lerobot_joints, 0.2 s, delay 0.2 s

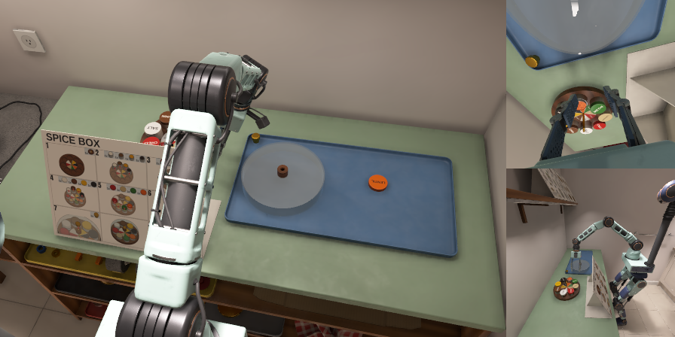R joints 2 51 2 80 26 52 -108, 617 102 110, 0 37 -93, -100 -2 -1, 60. Torso joints 396. Base. Camera -153 -221 1043, 59 18 -79, 22 -97 -6
{"j1.pos": 1.5, "j2.pos": 50.7, "j3.pos": 2.1, "j4.pos": 80.0, "j5.pos": 25.7, "j6.pos": 52.4, "j7.pos": -107.9, "grip.pos": 44, "t1.pos": 395.8, "forward.pos": 0.0, "left.pos": 0.0, "turn_left.pos": 0.0}

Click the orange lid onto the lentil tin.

{"j1.pos": 5.6, "j2.pos": 47.9, "j3.pos": -2.6, "j4.pos": 84.0, "j5.pos": 26.8, "j6.pos": 48.6, "j7.pos": -100.0, "grip.pos": 44, "t1.pos": 395.8, "forward.pos": 0.0, "left.pos": 0.1, "turn_left.pos": 0.0}
